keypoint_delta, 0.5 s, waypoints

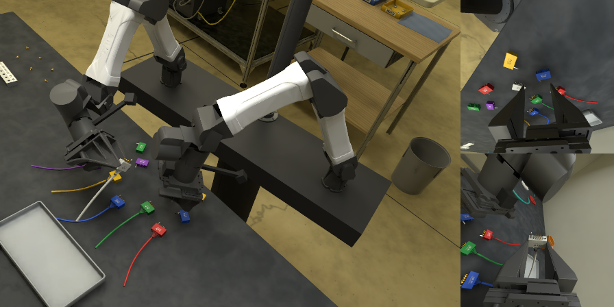R -106 674 597, 55 17 -82, -46 -76 -46, 31. L 50 803 624, -24 97 -3, 14 0 -99, 50. Camera 1659, 14 70 70, 98 -19 0

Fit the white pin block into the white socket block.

R500500500498496498503504502 L469503533472499529532501515
